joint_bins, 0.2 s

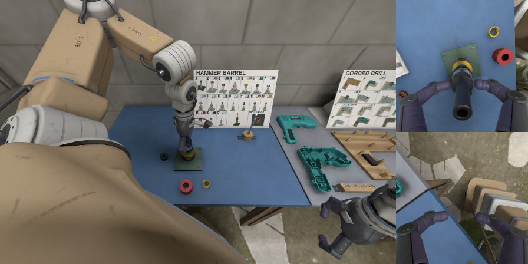R joints 112 18 -114 114 -66 11 -3, 342 -158 100, 0 0 -100, -99 -12 0, 46, tips 0 -32 130, 0 31 131. L joints 126 48 -125 137 -68 10 -156, 284 303 122, 0 0 -100, -86 -50 0, 39, tips 0 29 129, 0 -27 131. Torso joints 524. Base. Head 43 48. Camera 78 55 542, 49 46 -74, 68 -74 0

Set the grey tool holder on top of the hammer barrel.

129 128 128 128 128 129 128 92 128 128 128 128 128 128 130 127 126 129 130 129 218 83 128 128 128 128 126 128 127 128 128 128 128 128
